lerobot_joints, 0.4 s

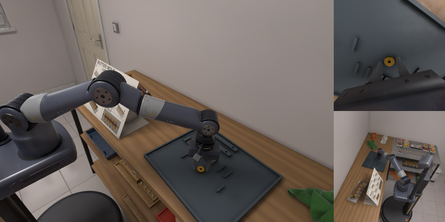R joints 49 76 27 0 77 -88, 501 -500 36, 0 0 -100, -63 78 0, 38. Torso joints 575. Base. Camera 70 -781 649, 55 61 -57, 74 -67 0
{"j1.pos": 48.6, "j2.pos": 76.1, "j3.pos": 27.3, "j4.pos": 0.2, "j5.pos": 76.7, "j6.pos": -87.8, "grip.pos": 35, "t1.pos": 574.9, "forward.pos": 0.0, "left.pos": 0.0, "turn_left.pos": 0.0}

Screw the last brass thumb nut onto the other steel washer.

{"j1.pos": 48.7, "j2.pos": 76.9, "j3.pos": 27.4, "j4.pos": 0.2, "j5.pos": 75.7, "j6.pos": -87.9, "grip.pos": 35, "t1.pos": 574.9, "forward.pos": 0.0, "left.pos": 0.0, "turn_left.pos": 0.0}
